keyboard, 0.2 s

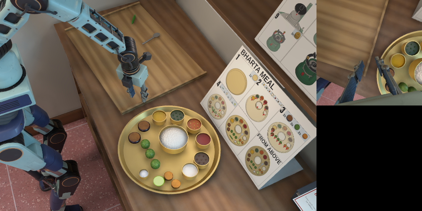R -87 1071 892, 8 99 15, 89 0 -45, 43. Base. Camera 1151, -1 79 62, 100 1 0

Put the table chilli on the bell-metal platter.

> a4 w48 q2
